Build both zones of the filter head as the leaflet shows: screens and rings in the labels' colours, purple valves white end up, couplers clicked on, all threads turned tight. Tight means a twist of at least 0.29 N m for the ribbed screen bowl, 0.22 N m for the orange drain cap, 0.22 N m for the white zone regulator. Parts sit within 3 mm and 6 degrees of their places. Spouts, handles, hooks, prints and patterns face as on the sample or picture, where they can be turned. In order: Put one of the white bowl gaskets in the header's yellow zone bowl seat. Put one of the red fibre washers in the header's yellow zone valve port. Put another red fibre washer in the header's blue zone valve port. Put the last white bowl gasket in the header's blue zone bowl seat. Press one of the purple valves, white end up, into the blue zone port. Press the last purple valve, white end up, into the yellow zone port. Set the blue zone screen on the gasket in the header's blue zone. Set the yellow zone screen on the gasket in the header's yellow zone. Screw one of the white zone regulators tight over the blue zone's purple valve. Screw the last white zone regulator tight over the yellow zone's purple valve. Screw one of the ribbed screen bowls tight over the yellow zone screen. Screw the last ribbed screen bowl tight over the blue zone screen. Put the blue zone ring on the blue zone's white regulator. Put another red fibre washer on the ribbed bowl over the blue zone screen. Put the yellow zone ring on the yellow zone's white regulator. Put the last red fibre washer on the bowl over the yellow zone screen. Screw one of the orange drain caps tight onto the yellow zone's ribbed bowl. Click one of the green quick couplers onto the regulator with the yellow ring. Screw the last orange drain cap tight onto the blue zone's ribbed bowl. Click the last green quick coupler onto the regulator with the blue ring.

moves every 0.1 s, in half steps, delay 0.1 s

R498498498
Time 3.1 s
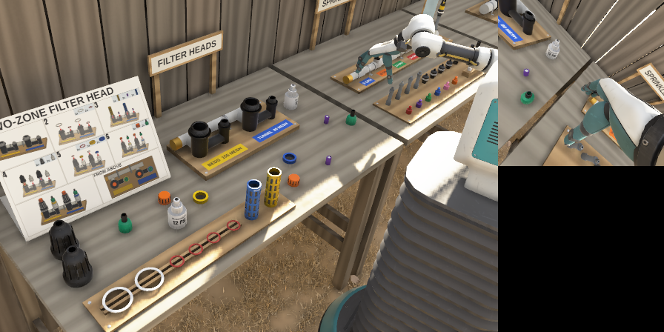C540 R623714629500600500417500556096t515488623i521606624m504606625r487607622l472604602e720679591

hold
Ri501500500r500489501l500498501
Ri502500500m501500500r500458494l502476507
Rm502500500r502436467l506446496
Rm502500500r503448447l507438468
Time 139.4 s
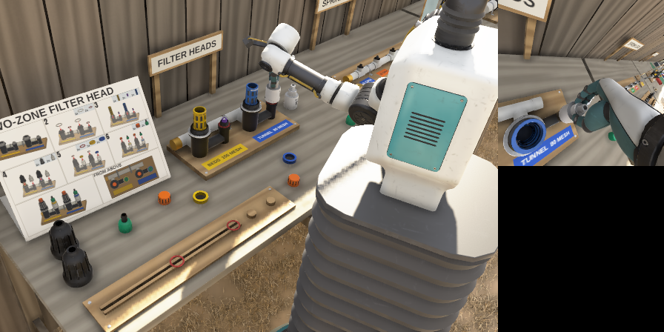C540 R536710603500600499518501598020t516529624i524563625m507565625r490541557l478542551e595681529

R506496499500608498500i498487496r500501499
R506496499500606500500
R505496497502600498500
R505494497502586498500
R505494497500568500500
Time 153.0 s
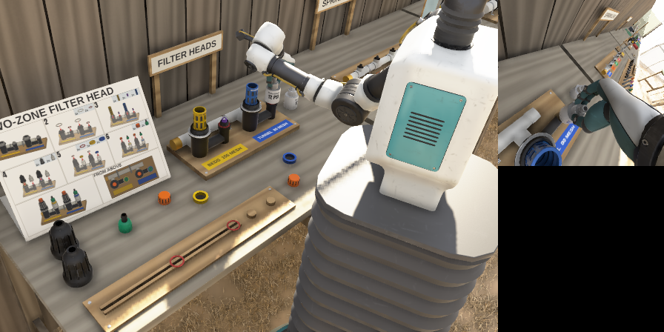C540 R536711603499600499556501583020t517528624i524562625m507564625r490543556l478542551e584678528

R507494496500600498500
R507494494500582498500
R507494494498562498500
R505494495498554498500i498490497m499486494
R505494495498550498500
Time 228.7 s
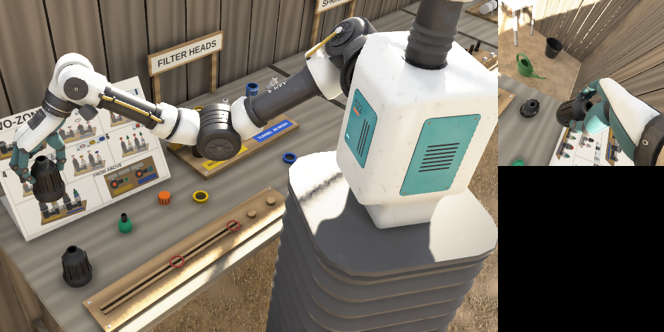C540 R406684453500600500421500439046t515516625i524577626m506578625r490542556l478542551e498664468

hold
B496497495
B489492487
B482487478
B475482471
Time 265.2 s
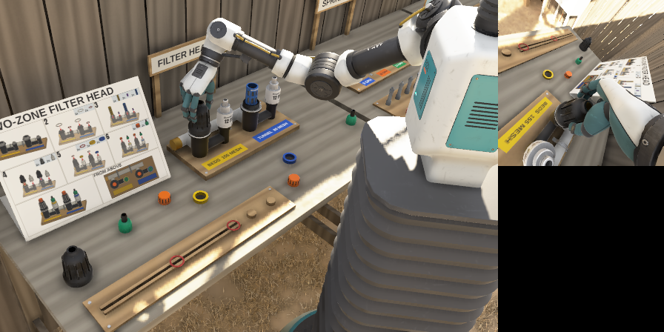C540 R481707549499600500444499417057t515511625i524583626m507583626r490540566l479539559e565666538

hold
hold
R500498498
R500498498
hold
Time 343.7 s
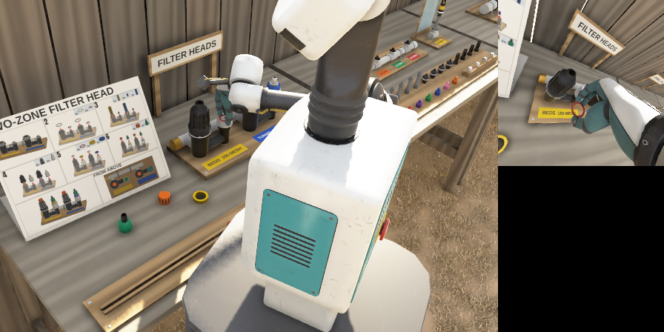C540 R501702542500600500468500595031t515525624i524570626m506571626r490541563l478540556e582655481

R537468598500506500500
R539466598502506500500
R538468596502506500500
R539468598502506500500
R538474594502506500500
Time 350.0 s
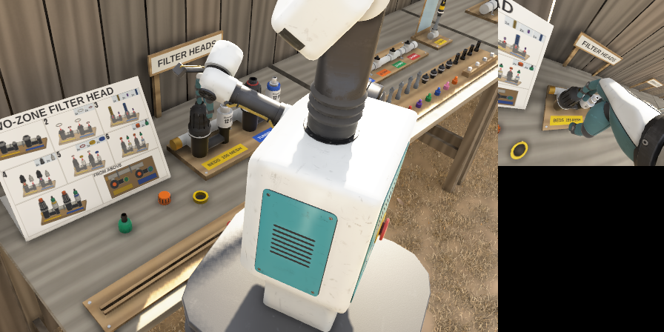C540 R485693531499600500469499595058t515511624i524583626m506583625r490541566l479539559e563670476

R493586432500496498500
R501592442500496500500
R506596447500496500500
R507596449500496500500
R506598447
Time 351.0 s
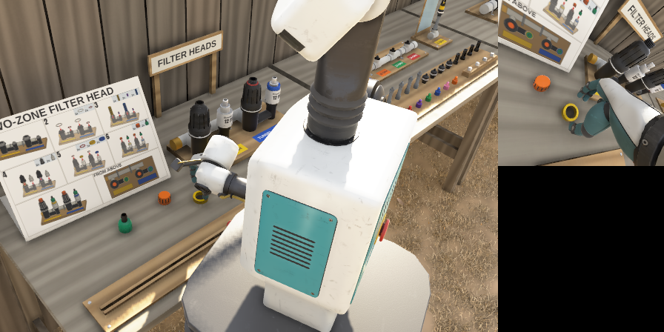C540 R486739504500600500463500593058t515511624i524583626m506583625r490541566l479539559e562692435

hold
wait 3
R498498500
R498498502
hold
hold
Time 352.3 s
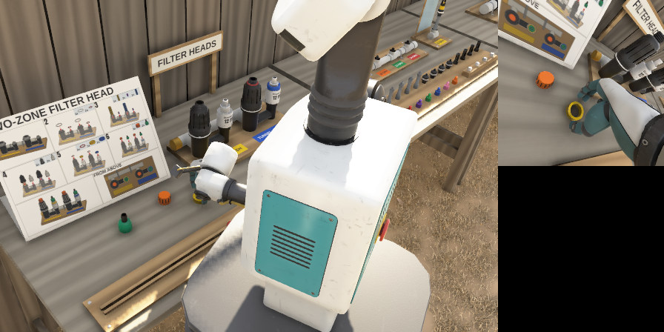C540 R485743504500600500463500593053t515515624i523583626m506582625r490541565l479539559e560692435

Rm500499500l500500501
R500502498
hold
hold
Rt500505500i500495500m500495500
R500498498
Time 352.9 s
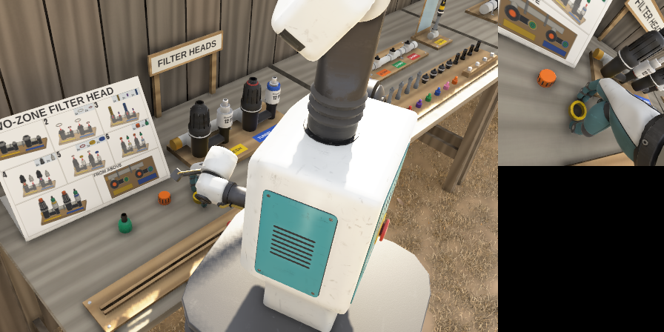C540 R485745504499600500463500593053t515513624i523581626m506581625r490540566l479539560e560692434

Ri500495500m500495500
Rt500504500i500494500m500495500
Rt500504500i500494500m500495500
Rt500504500i500494500m500495500
Rt500499500i500499500m500495500
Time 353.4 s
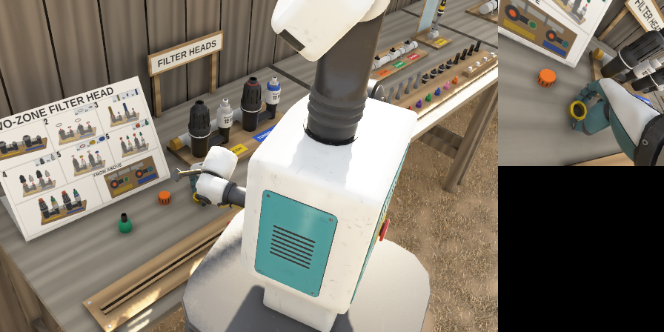C540 R485745504499600500463500593039t515519625i523573626m506573625r490540566l479539560e560692434

Rt500504499i500497499m500498499
Rt501511498i500495498m500497498r500501498l500500498
Rt501515497i499494498m500497498r500500497l501500497
R500492500t501511498i499495499
R505464505t501511498i499494499m500496499r500500497l501501497
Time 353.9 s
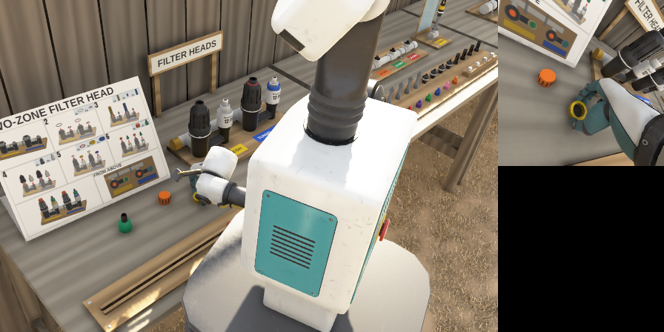C540 R485745504499600500463500593036t515520624i524571625m506572625r491540564l479539558e560692434

R513432511m500495499r500500497
R530412526l500500498
R546408541i499493499r499500497l500500498
R553412552t501511498l500500498
R549418561t501512498r500500497l500501498
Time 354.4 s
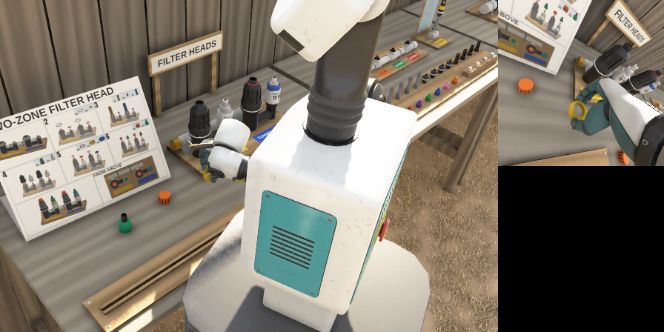C540 R493726511499600500463499593036t515520624i524571625m506572625r490540560l479540554e570687446

R535426574r500501498l500501498
R521434585m500495499r500501498
R507442595t501513498l500501498
R496448601i499492499r500501499
R493450604
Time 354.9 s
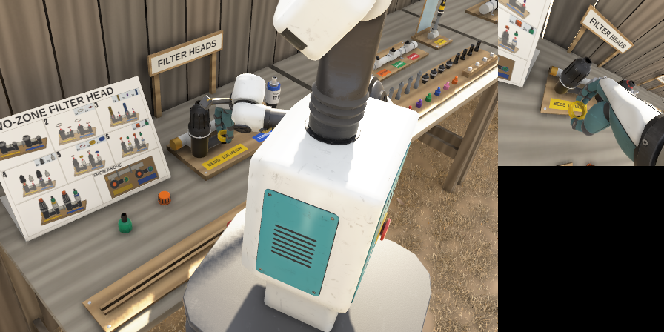C540 R500708536499600500463500593036t515520624i524571626m506572625r490541557l478541551e583658478

R493452604t501514497i499492498m500493498r500502499
R494454602
R496460599
R496482581m500494498
R496504556
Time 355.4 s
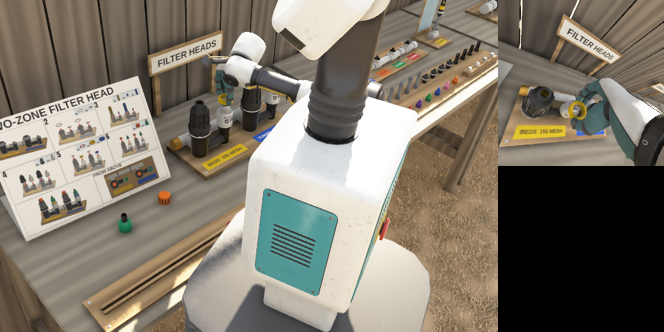C540 R499698561499600500463500593036t515520624i524571625m506571625r490543556l478542551e571656485

R496510526
R499504506
hold
hold
hold
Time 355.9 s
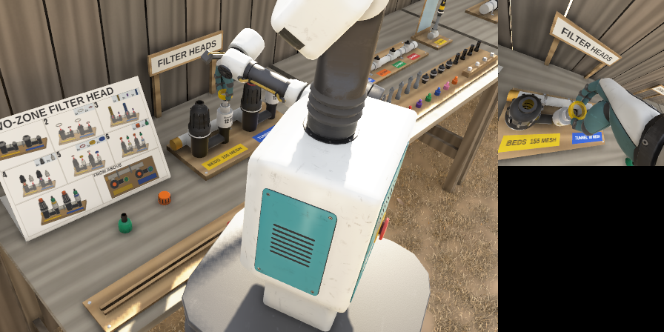C540 R498700567500600500463500593036t515520624i524571625m506571625r490543556l478542551e563659485

hold
R499498496
R499498494
hold
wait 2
R501502496
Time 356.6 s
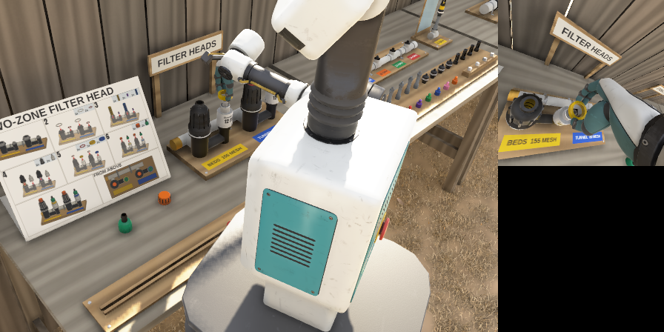C540 R498700567500600500463500593036t515520624i524571625m506571625r490543556l478542551e563659485

R503510493
R501518496
R499520496
R500520498
R502520498
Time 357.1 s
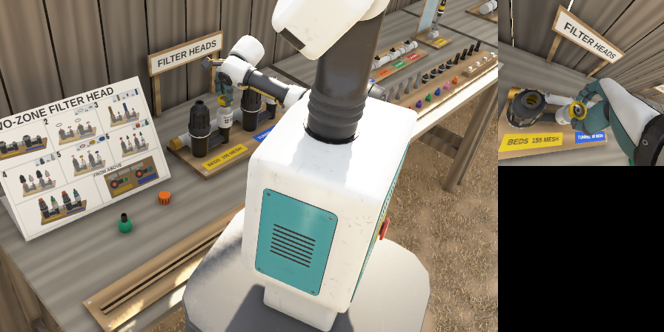C540 R498705566500600500463500593036t515520624i524571625m506571625r490543556l478542551e563661483

R500522498
R500522498
R500518498
R501514496
R501506496
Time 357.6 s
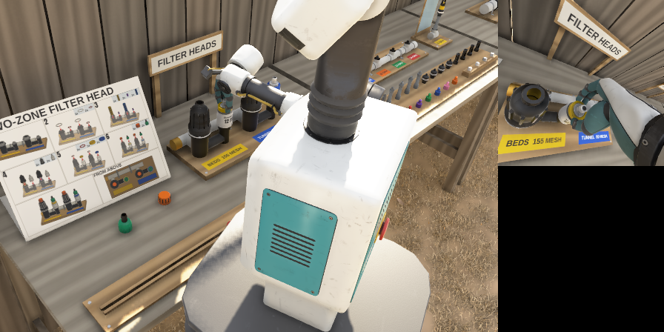C540 R498711566500600500463500593036t515520624i524571625m506571625r490543556l478542551e561664482

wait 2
R500496498
Rt500511498i499494499m500495499
Rt500504500i500498500m500498500
R500494498t500499500i500501500m500501500
Rt500497500i500503500m500503500
Rt500495500i500505500m500505500
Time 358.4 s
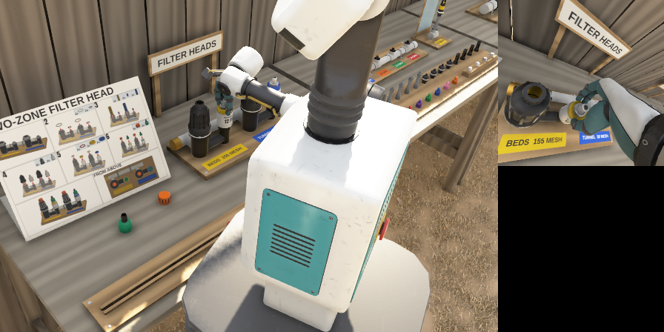C540 R498712566500600500463500593038t515519624i524572626m506572626r490543556l478542551e560665481

Rt500494500i500507500m500508500r500500503l500499504
Rt500497500m500505500r500499504l500499503
Rr500498507l501498506
Rr500499504l500500503
R501490496t500501500i500499500m500499500r499501503l500500503
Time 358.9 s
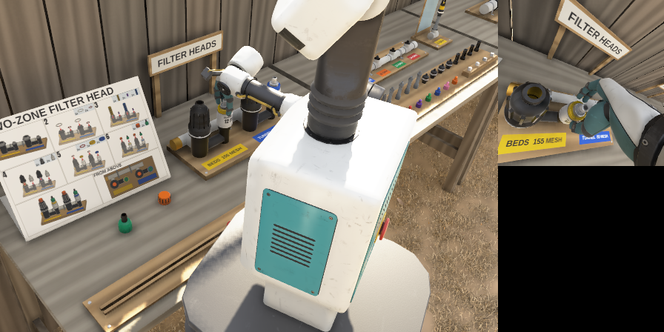C540 R498712566500600500463500593051t515514624i524579625m506579625r490541560l478540554e560665481

R501462496r500500502l500500502
R501432496t500501500r500500502
R502414489
R502418475r500499501l500500501
R506462445r500499501
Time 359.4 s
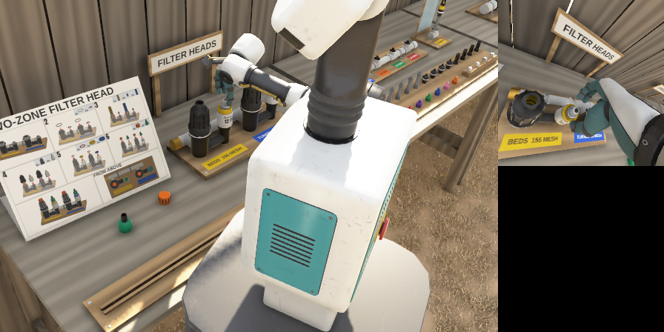C540 R498700565500600501463499593049t515515624i524578625m506579625r490541564l478540558e565659485

R510510416
R511540403r500500501
R510546401r500500501l501499501
R509546404
R509546406498498500500
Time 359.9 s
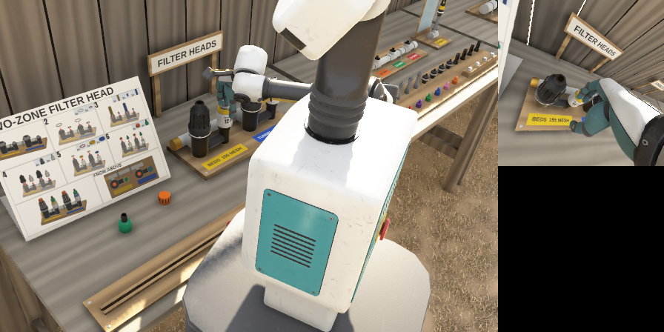C540 R501702545500600501463499593049t515515624i524578625m506579625r490540566l478540559e583650484

R511548403498494498500
R509546406500488498500
R509546404500484500500
R509546406498480500500
R509546406498478500500
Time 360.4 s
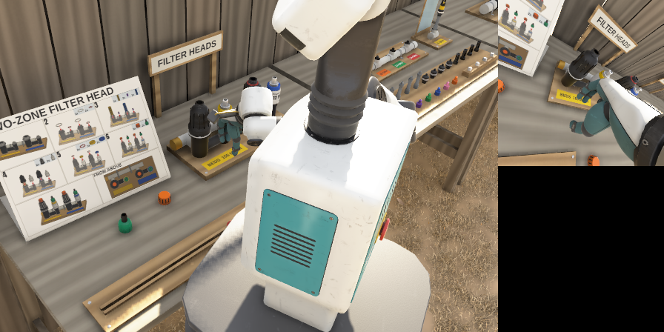C540 R504715520500600501456499590049t515515624i524578625m506579625r490540566l479539560e592657473

R509548406500476500500
R509548406500476500500
R507546406500478500500
R507546404498478500500
R508546408498478498500
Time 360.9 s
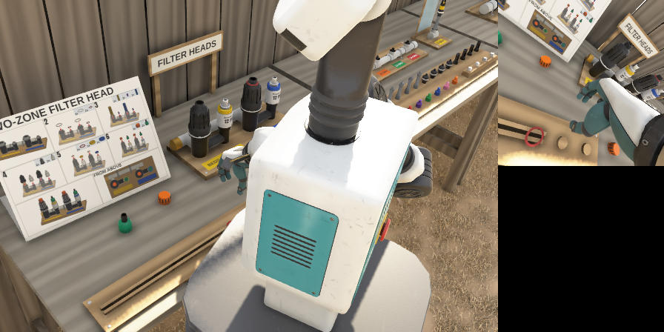C540 R507728495499600501438499579049t515515624i524578625m506579625r490540566l479539560e598672447

R509540420500486498500
R504530438500494500500
R500516465
R499506488
hold
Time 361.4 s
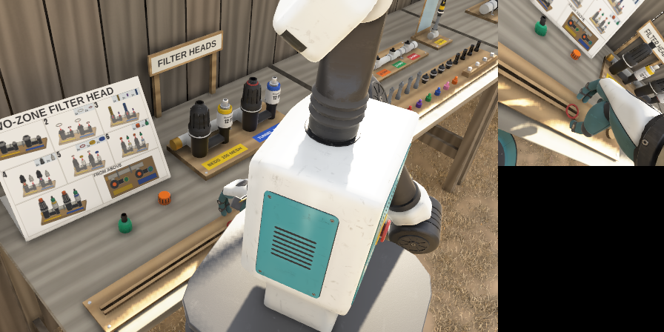C540 R509737476500600500430500572049t515515624i524578625m506579625r490540566l479539560e597679422

hold
hold
hold
R496498499
hold
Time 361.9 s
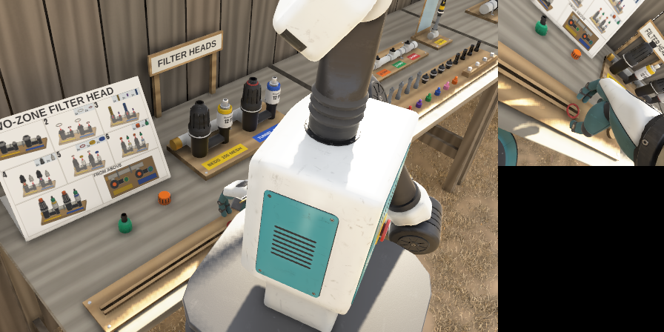C540 R509738476500600500430500572049t515515624i524578625m506579625r490540566l479539560e597679422

R496498501
hold
hold
hold
R496514499t500503500i500498500m500498500
R495530497t501508499i499496499m500496499r500500498l500500498
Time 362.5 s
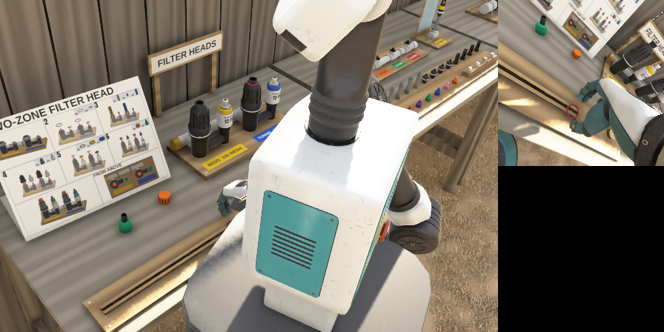C540 R509738477500600500430500572049t515515624i524578625m506579625r490540566l479539560e597679423

R495530497t500503500i500498500m500498500r500500499l500500499
R496520499t500507499i500496500m500496499r500500498
Rt500498500i500500501m501500500r500500501l500500501
R498502498
Rt500496501i500502500m500502501
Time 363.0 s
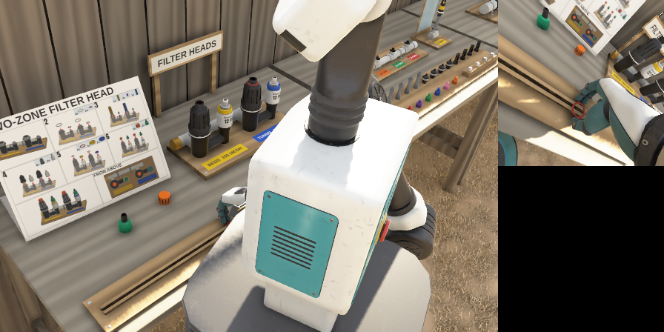C540 R509744476500600500430500572038t515522624i524574625m506574625r490540565l479539559e594681420

hold
Rt500504500i500495500m500495500
R498496500t500505500i500495500m500495500
R500494500i500495500m500495500
R498494498t500504500i500497500m500496500
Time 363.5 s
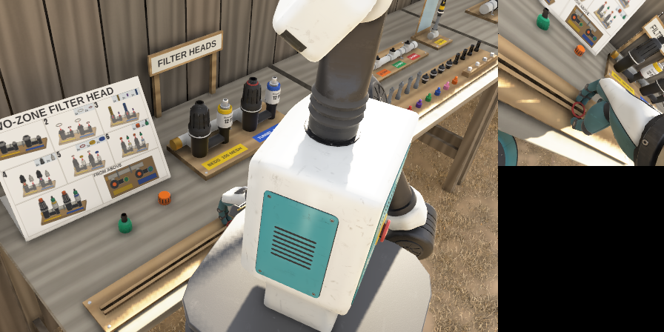C540 R509743476500600500430500572034t515522624i523571626m507572625r490540566l479539559e594681420

Rt500502500m500498500r500500499l500500499
Rr500500498
Rt500503499i500497499m500498499r500500497l500501498
hold
Rl501501498
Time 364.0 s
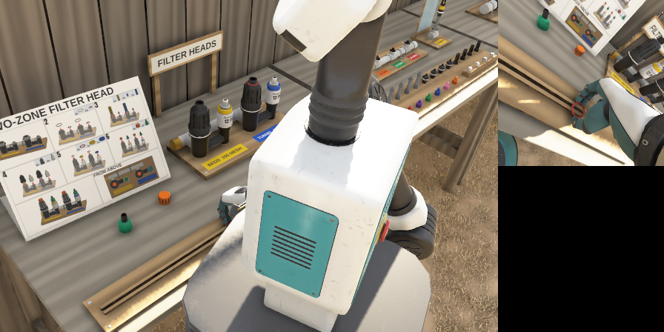C540 R509743476500600500430500572032t515523624i524569625m506570625r490540564l478539558e595681420

hold
hold
R491462504
R482428510
R465412524
R447412537
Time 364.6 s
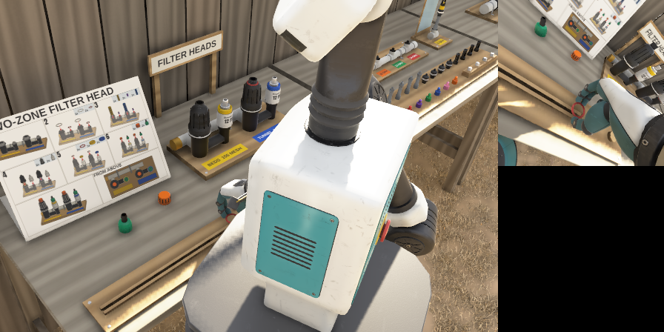C540 R507733478500600500430500572031t515523624i524569625m507569625r490540563l479540557e594681427

R436416545
R436420551
R443426564
R452430577
R465442588
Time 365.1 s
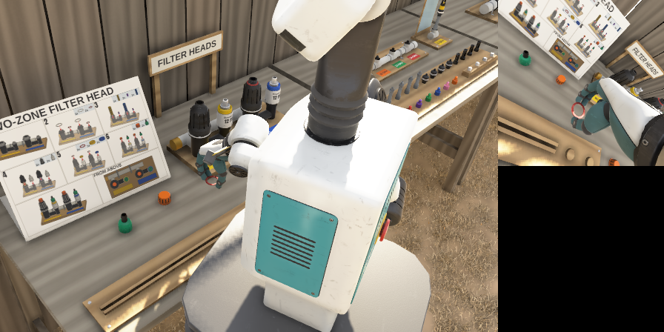C540 R492714491500600500430500572031t515523624i524569625m507569625r490540563l479540556e584682446

R475450598
R480454601500500500500
R480456601
R482456601
R482456601
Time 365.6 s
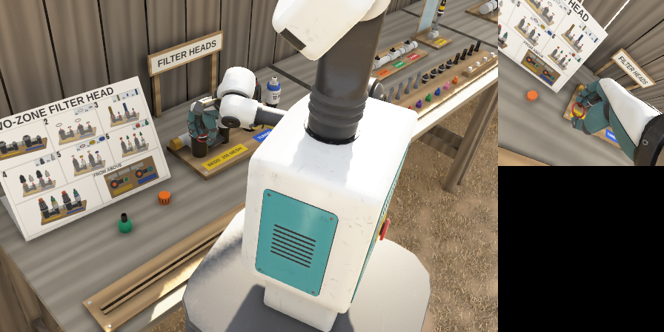C540 R486701517500600499430501571031t515523624i524569625m507569625r490540563l479540556e579665475

R480456603
R481464599
R486486581
R490506556
R494510526
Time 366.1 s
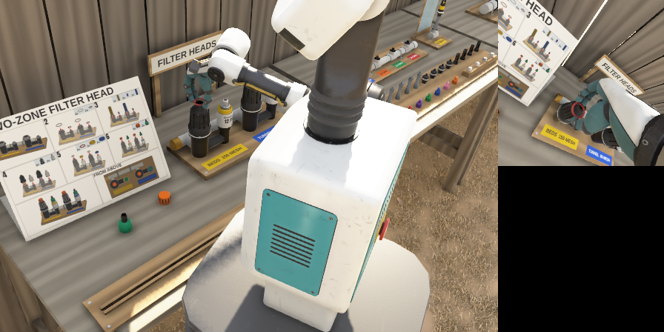C540 R481693543500600499430501571031t515523624i524569625m507569625r490540563l479540556e564661483

R499502504
hold
hold
hold
R500498498
